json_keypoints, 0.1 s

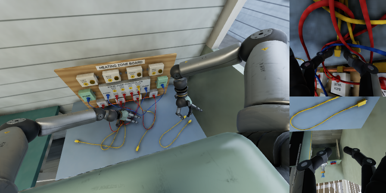R 328 -346 187, -57 -14 -81, 13 -99 8, 25, tips 0 -22 145, 23 102 129, 0 21 147, -23 103 129. L 524 19 21, 37 -44 -82, 74 67 -3, 23, tips 0 22 145, 23 -102 130, 0 -19 147, -23 -102 129. Base. Camera 127 -19 775, 58 -15 -80, -24 -97 0
{"right": {"points": [396.5, -328.8, 284.3, 325.6, -323.6, 185.0, 331.3, -368.1, 188.8], "thumb": [0.0, -22.0, 144.7], "index": [23.0, 102.2, 129.1], "middle": [0.0, 20.8, 146.6], "ring": [-23.0, 102.8, 129.1]}, "left": {"points": [479.5, 72.8, 118.8, 539.8, 34.0, 20.2, 507.5, 4.9, 21.5], "thumb": [0.0, 22.2, 145.3], "index": [23.0, -101.9, 129.9], "middle": [0.0, -19.0, 146.8], "ring": [-23.0, -102.4, 129.0]}, "base": [0.0, 0.0, 0.000]}

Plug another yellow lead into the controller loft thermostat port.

{"right": {"points": [396.8, -329.0, 284.1, 325.8, -323.6, 184.9, 331.6, -368.3, 188.7], "thumb": [0.0, -21.8, 144.4], "index": [23.0, 102.0, 129.9], "middle": [0.0, 20.2, 146.5], "ring": [-23.0, 102.3, 129.3]}, "left": {"points": [472.0, 78.6, 116.0, 533.4, 41.0, 17.2, 498.4, 9.4, 18.7], "thumb": [0.0, 22.9, 145.4], "index": [23.0, -103.1, 129.0], "middle": [0.0, -21.5, 147.3], "ring": [-23.0, -102.5, 128.6]}, "base": [-0.1, 0.0, 0.000]}
